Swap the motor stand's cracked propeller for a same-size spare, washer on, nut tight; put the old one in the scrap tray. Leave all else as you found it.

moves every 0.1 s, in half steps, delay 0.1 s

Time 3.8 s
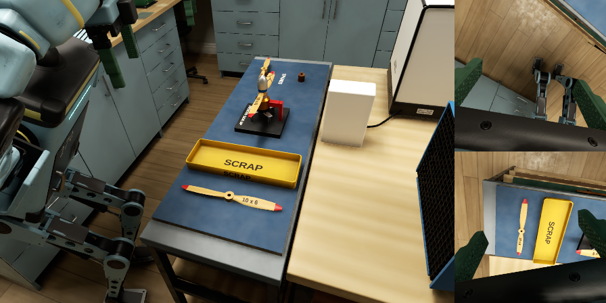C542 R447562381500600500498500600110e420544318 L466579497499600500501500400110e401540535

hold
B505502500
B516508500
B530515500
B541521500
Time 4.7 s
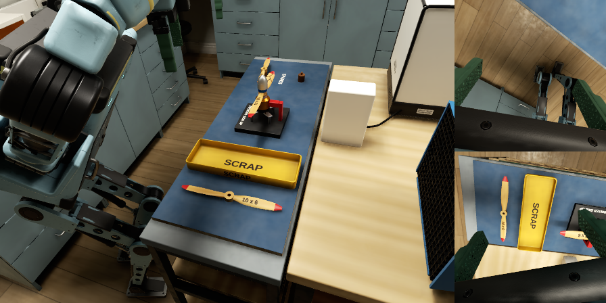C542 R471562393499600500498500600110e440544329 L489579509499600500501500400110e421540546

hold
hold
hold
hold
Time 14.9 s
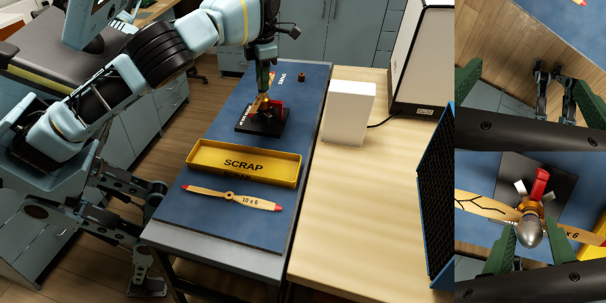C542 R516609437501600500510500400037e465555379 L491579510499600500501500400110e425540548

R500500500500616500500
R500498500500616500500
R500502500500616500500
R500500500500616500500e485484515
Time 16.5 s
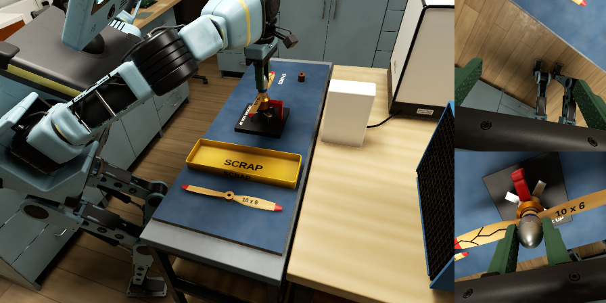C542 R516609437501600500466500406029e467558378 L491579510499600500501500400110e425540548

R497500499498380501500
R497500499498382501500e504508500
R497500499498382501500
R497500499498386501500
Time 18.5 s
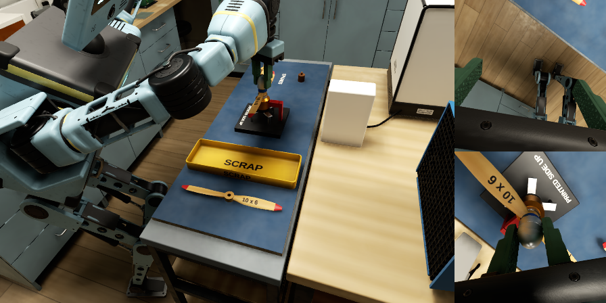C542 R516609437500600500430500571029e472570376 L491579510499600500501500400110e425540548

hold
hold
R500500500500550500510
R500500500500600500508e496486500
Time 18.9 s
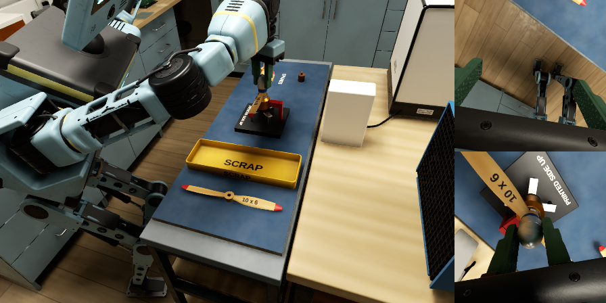C542 R516609437500600500439500579030e472570376 L491579510499600500501500400110e425540548

R500500500500618500500
R500498500500618500500
R500500500500618500500
R500500500502618499500
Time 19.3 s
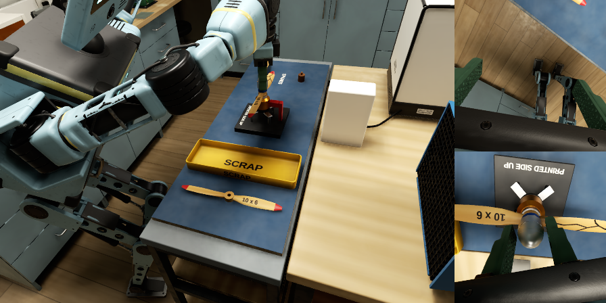C542 R516609437500600500512500599037e471568376 L491579510499600500501500400110e425540548

R500500500502620499500
R500500500500618500500
R500500500500618500500e493482504
R500500500500620500500
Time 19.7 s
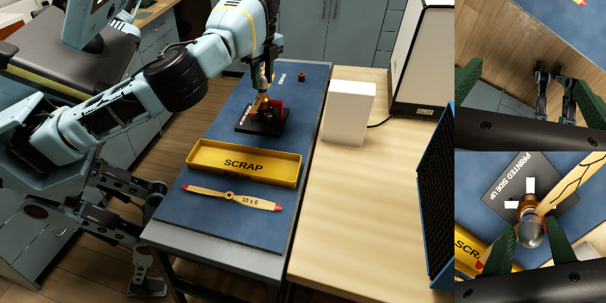C542 R516609437500600500591500542037e470565376 L491579510499600500501500400110e425540548

R500500500502618499500
R500500500502618499500
R500500500500618500500
R500500500500618500500
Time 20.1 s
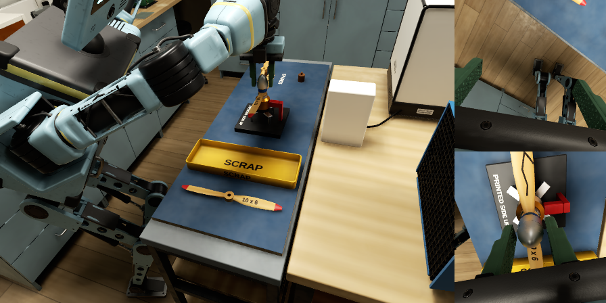C542 R516609437500600500594500465037e469563376 L491579510499600500501500400110e425540548

R500500500500616500500
R499500498500618500500e490480503
R500500500502618499500
R500498500502618499500
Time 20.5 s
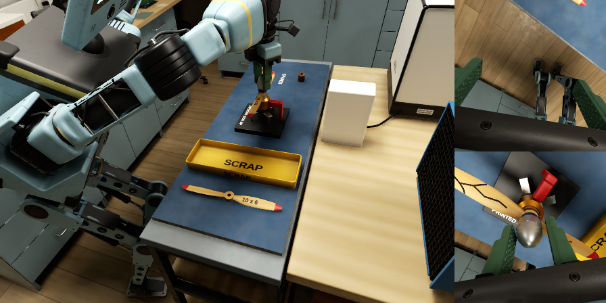C542 R516609437500600500532500405037e468561377 L491579510499600500501500400110e425540548

R498500501500618500500
R498500501500618500500
R500500500500618500500
R500500500500616500500e488480511
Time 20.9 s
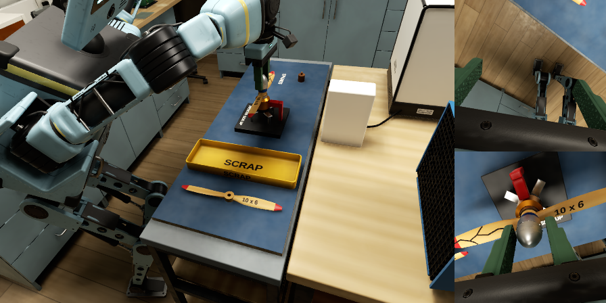C542 R516609437500600500446500416037e466557378 L491579510499600500501500400110e425540548

R500500500500618500500
R500500500500618500500
R500500500500618500500
R500500500500604500463
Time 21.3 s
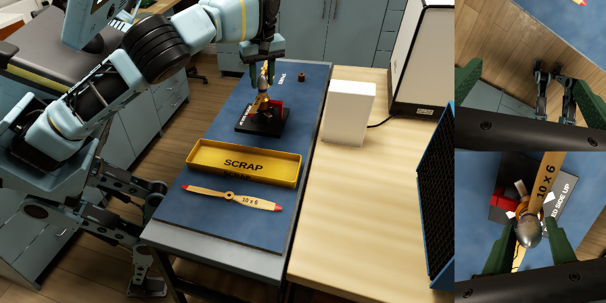C542 R516609437500600500401500490037e464553380 L491579510499600500501500400110e425540548

R500500500500518500500
R498500501500428500500e513520486
R498500501500388500500
R498500501500380500500
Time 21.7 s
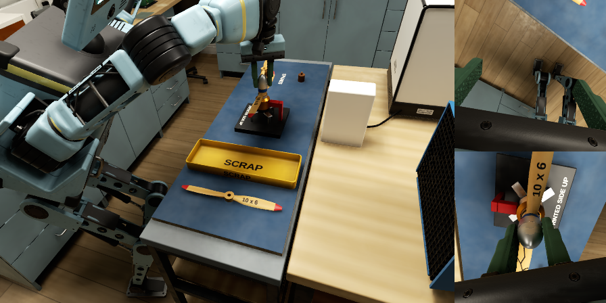C542 R516609437500600500401500484028e464554380 L491579510499600500501500400110e425540548

R497500499500380500500
R497500499498380501500
R497500499498380501500
R497500499498382501500
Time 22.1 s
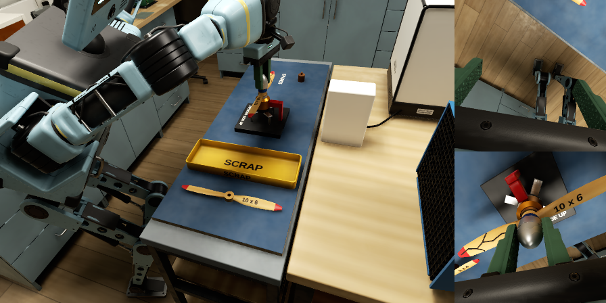C542 R516609437501600500451500413028e466558378 L491579510499600500501500400110e425540548

R497500499498380501500
R497500499498380501500e506510499
R497500499498380501500
R497500499498382501500
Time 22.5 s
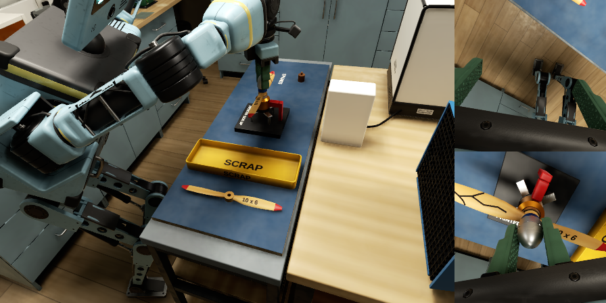C542 R516609437501600501538500408028e468561376 L491579510499600500501500400110e425540548

R497500499498388501500e503506501
R497500499498394501500
R499500498498390501500
R499500498498384501500
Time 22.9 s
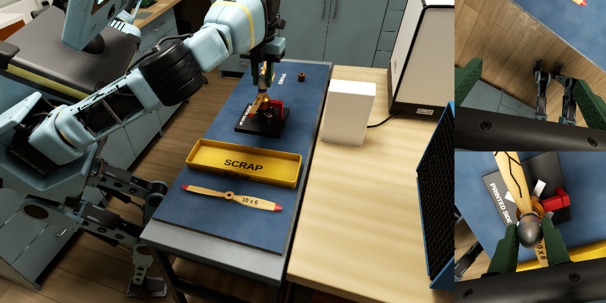C542 R516609438500600501594500466028e469563376 L491579510499600500501500400110e425540548

R499500498497382499500
R499500498498382501500
R499500498498380501500e501506497
R499500498500380500500
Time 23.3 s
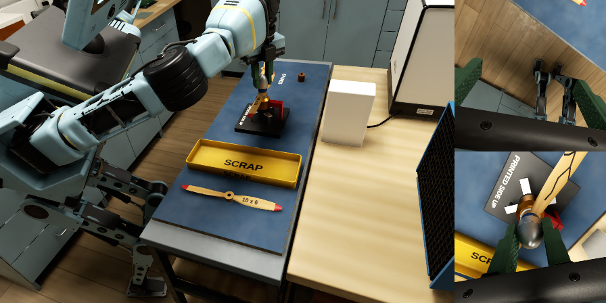C542 R516608438500600500585500553028e470566376 L491579510499600500501500400110e425540548

R499500498498382501500
R499498498498382501500
R499498498498382501500
R499498498498380501500
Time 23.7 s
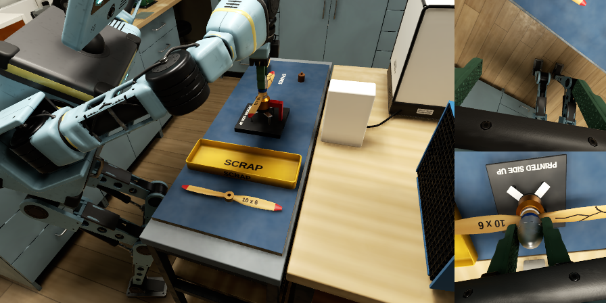C542 R516608437500600500512500599028e471568376 L491579510499600500501500400110e425540548

R499498498498382501500
R500498500498384501500
R500498500497418499500e499500503
R500498500499466498500
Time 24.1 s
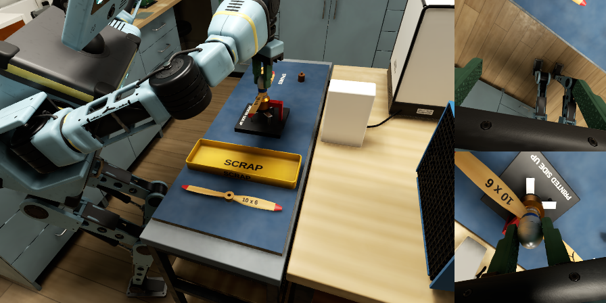C542 R516608437500600500433500574028e472571376 L491579510499600500501500400110e425540548

hold
hold
R500500500500550500510
R500500500500600500509
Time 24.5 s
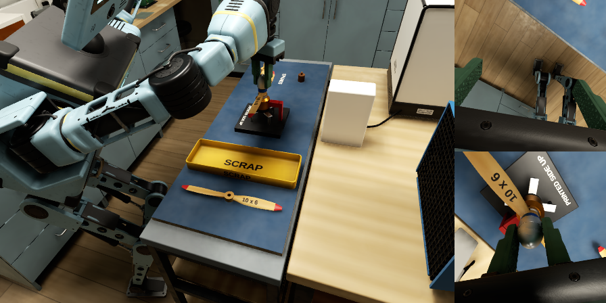C542 R516608437500600500430500572029e472571376 L491579510499600500501500400110e425540548

R500500500500618500500
R500500500502618499500e496486497
R500500500501618497500
R499498498500618500500
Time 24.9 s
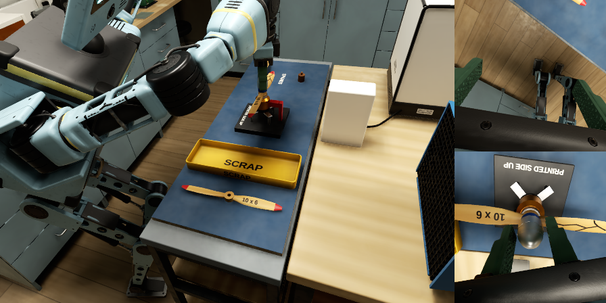C542 R516608437500600500511500599037e471569376 L491579510499600500501500400110e425540548

R498500501500618500500
R501500502500618500500
R500500500502620499500
R500500500502620499500e495486498
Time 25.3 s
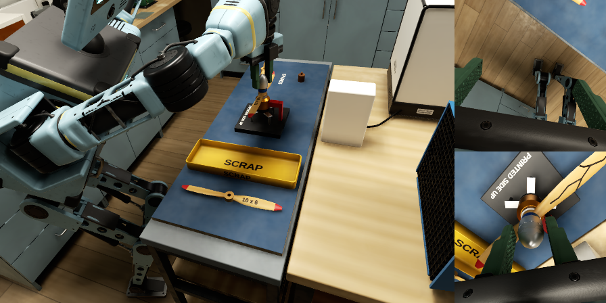C542 R516608437500600500585500553037e470567376 L491579510499600500501500400110e425540548

R499500498500618500500
R500500500500616500500
R500500500502618499500
R500500500502620499500e492480502
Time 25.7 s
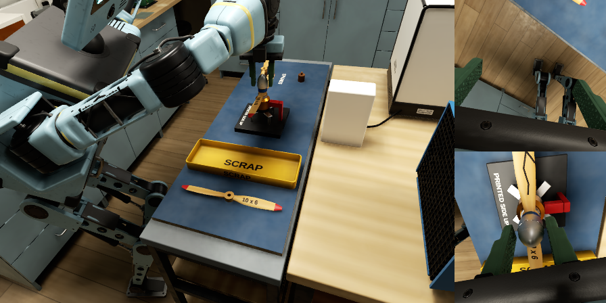C542 R516608437500600500590500457037e469564376 L491579510499600500501500400110e425540548

R500500500500618500500
R500500500500618500500
R500500500502618499500
R500500500500620500500
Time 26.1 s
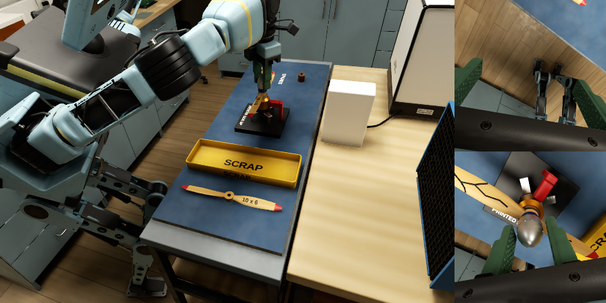C542 R516608437500600500533500406037e468561377 L491579510499600500501500400110e425540548

R500500500500620500500
R499500503500618500500
R500500500500618500500
R500500500500616500500e486478507
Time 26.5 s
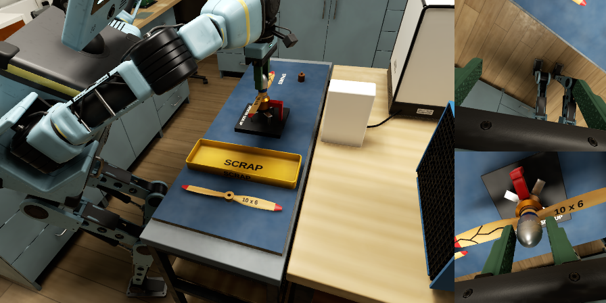C542 R516609437500600500447500415037e466558378 L491579510499600500501500400110e425540548

R500500500502618499500
R500500500500620500500
R499500498500620500500
R500500500500600500463
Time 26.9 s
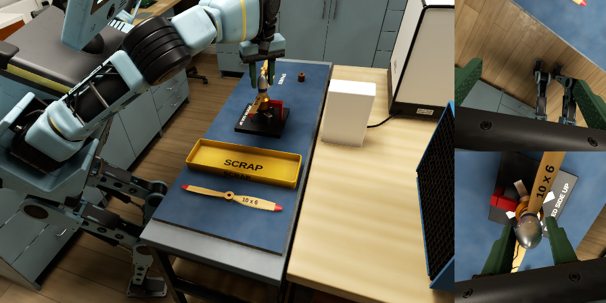C542 R516609437500600500401500489037e464554380 L491579510499600500501500400110e425540548

R500500500500518500500
R500500500500430500500
R498498501500388500500
R498498501500380500500
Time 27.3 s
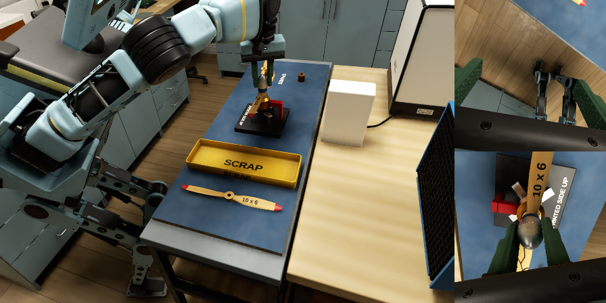C542 R516608437500600500401500485027e464553380 L491579510499600500501500400110e425540548

R498498501500378500500
R496498502498378501500e507514496
R496498500498378501500
R496498500498380501500
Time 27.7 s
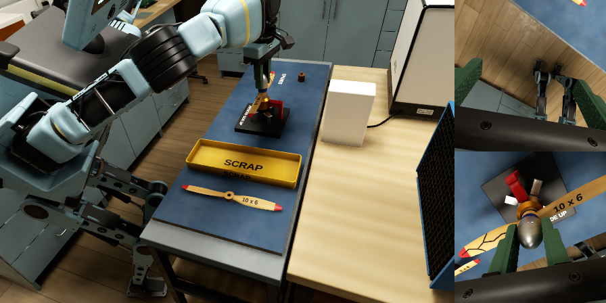C542 R517608437501600500451500413027e466557378 L491579510499600500501500400110e425540548

R496498500498378501500
R496498500498378501500
R496498500498378501500e505512497
R496498497498378501500
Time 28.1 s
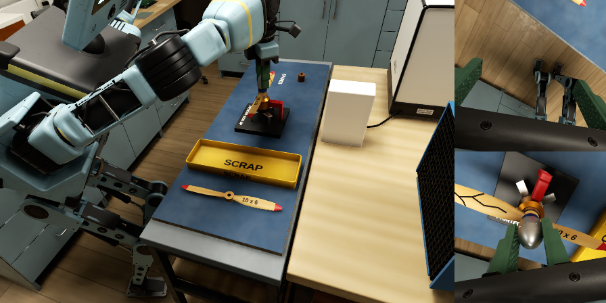C542 R517608438501600500538500407027e468561377 L491579510499600500501500400110e425540548

R496498497498380501500
R496498497498380501500
R496498497498378501500
R496498497498378501500e504508500
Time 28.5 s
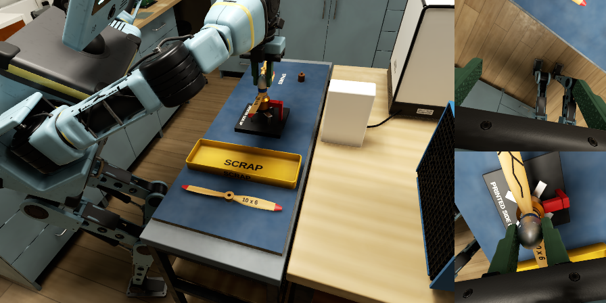C542 R516608438500600501596500472027e469564376 L491579510499600500501500400110e425540548

R498498496497380499500
R498498496497380499500
R498498496497380499500
R499498498498380501500
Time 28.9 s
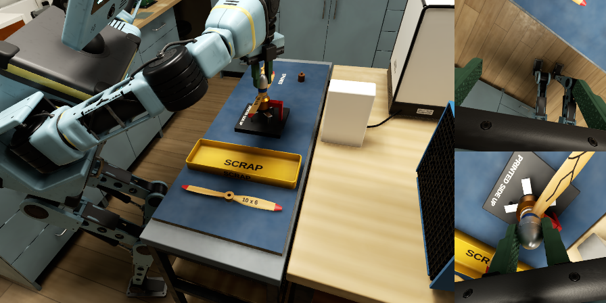C542 R516608438500600500582499558027e470566376 L491579510499600500501500400110e425540548

R499498498498380501500
R499498498498382501500
R499498498497382499500e501502502
R499498498497382499500
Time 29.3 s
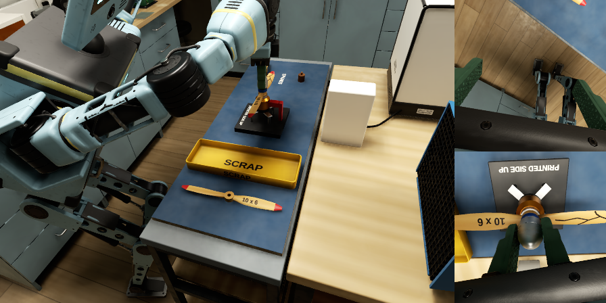C542 R516608437500600501505499600027e471569376 L491579510499600500501500400110e425540548

R500498500497382499500
R500498500497390499500
R500498500497432499500
R500498500497476499500
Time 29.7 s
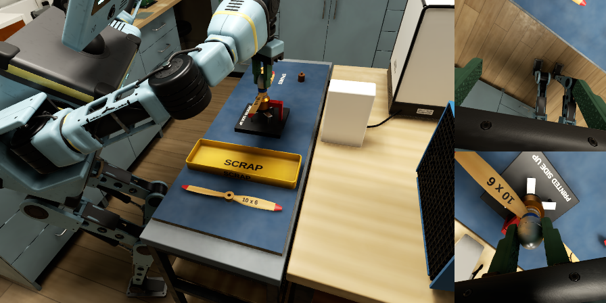C542 R516608437500600501430499572027e472571376 L491579510499600500501500400110e425540548

hold
hold
R500498500500548500510
R500498500500598500500
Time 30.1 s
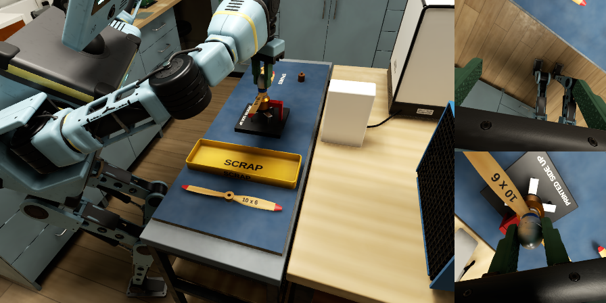C542 R516608437500600500438499578036e472571376 L491579510499600500501500400110e425540548

R500500500499616498500
R500500500499618498500e495486498
R500500500502618499500
R500500500502616499500
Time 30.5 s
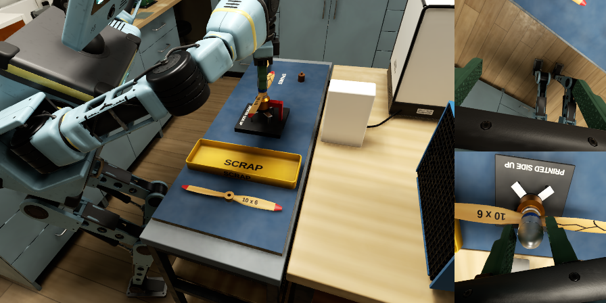C542 R516608437500600500521500598037e471568376 L491579510499600500501500400110e425540548

R500502500500618500500
R500500500500616500500
R500500500502618499500e495484498
R500500500502616499500
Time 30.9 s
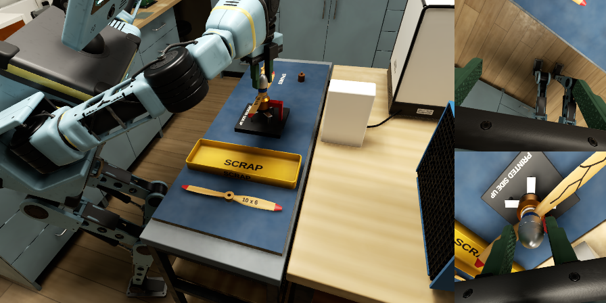C542 R516608437500600500584500555037e471567376 L491579510499600500501500400110e425540548

R499500498502618499500
R500500500500618500500
R500500500500616500500
R500500500502616499500
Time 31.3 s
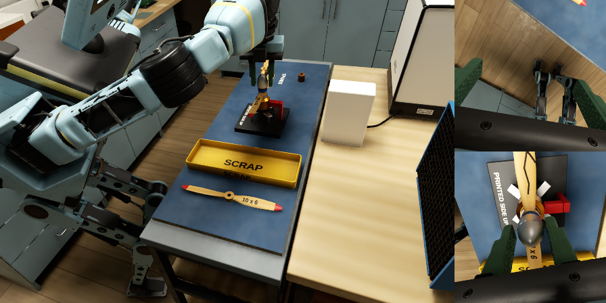C542 R516608437500600500595500469037e469564376 L491579510499600500501500400110e425540548

R500500500502616499500e492482502
R500500500500618500500
R500500500500618500500
R500500500500618500500
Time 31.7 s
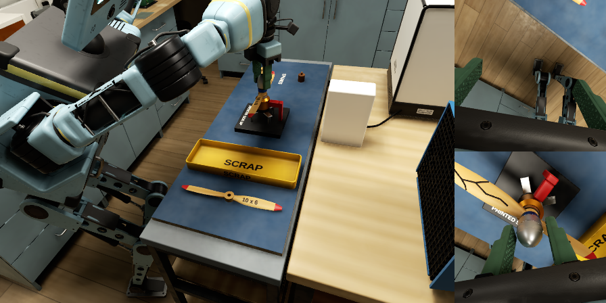C542 R516608437500600500525500403037e468560377 L491579510499600500501500400110e425540548

R500500500502616499500
R500500500502618499500
R500500500500616500500e488480508
R498500501500616500500
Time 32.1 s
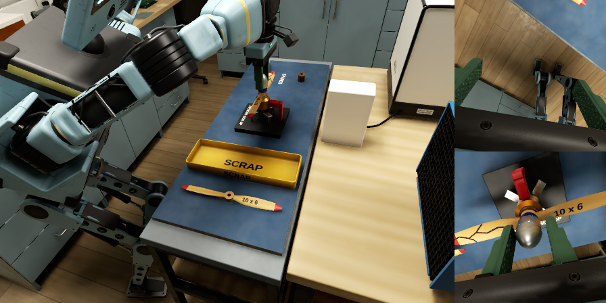C542 R516608437500600500450500413037e467558377 L491579510499600500501500400110e425540548

R500498500500618500500
R500500500500600500463
R500500500500518500500
R497500499500430500500
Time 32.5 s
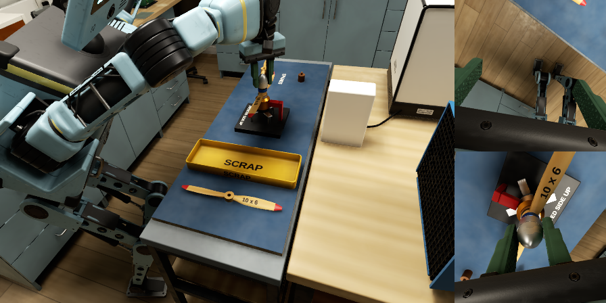C542 R516608437501600500405500470029e464554379 L491579510499600500501500400110e425540548

R497500499500390500500
R497500499498382501500
R497500499498380501500e507512496
R497500499498380501500
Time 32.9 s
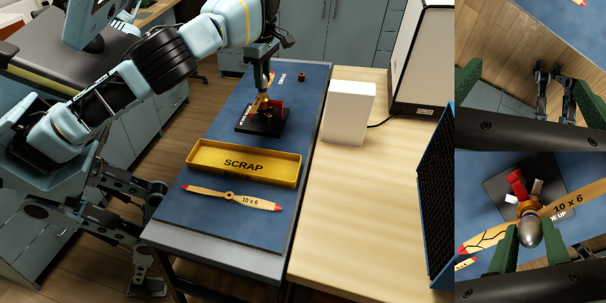C542 R516608437501600500454501411029e466558378 L491579510499600500501500400110e425540548

R497500499498380501500
R497500499498380501500
R496500497498380501500
R496500497498380501500
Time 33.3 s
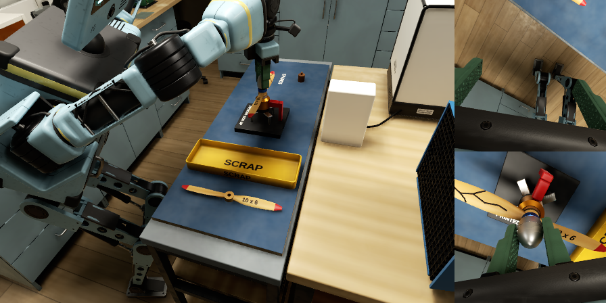C542 R516608437500600501541501409029e468561376 L491579510499600500501500400110e425540548

R496500497497380499500
R496500497497382499500e504508500
R496500497497380499500
R497500499497380499500
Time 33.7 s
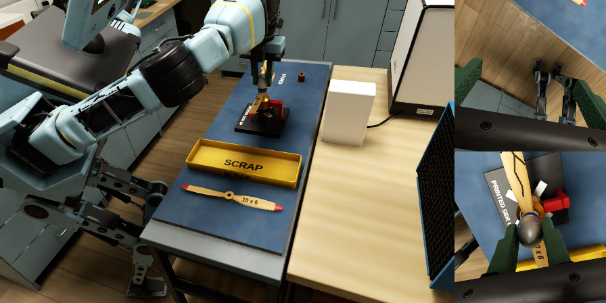C542 R516608437500600501596500474029e469564376 L491579510499600500501500400110e425540548

R499500498497380499500
R499500498497378499500
R499500498497378499500
R499500498498380501500
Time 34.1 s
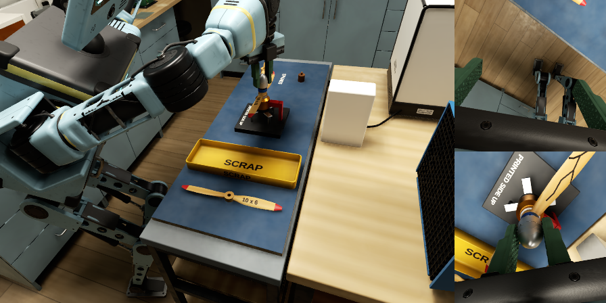C542 R516608437500600500581500559029e470567376 L491579510499600500501500400110e425540548

R499500498498382501500e500502500
R499500498498382501500
R499500498498382501500
R499500498498382501500
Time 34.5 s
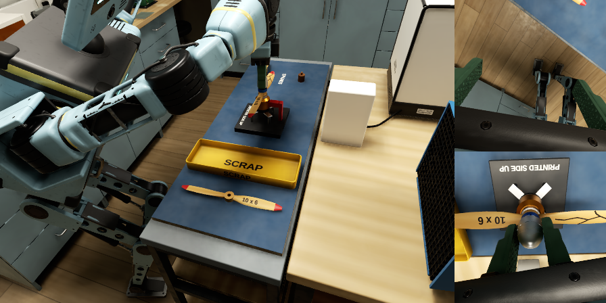C542 R516608437500600500504500600029e471568376 L491579510499600500501500400110e425540548

R499500498498382501500
R499498498500392500500
R499496498500432500500
R499494498500476500500
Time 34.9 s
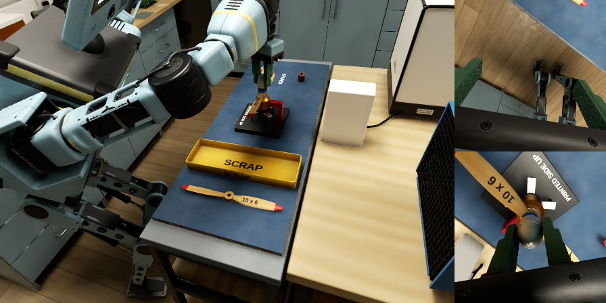C542 R516608437500600501430500571029e472570376 L491579510499600500501500400110e425540548

hold
hold
hold
R496478500498504501500
